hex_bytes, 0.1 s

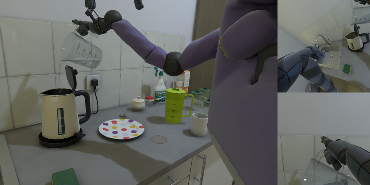R -274 -10 847, -75 66 2, -30 -37 88, 0, tips 58 82 68, 26 20 53, 7 20 53. L -54 -78 421, 0 100 0, 100 0 -8, 83, tips 17 11 104, 26 -92 107, 7 -92 107. Camera 429, 1 26 97, 100 -5 0

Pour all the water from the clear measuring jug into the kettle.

800800800800800800FFF800800800800800800800800800800800800800800800000800800800800800800800800800
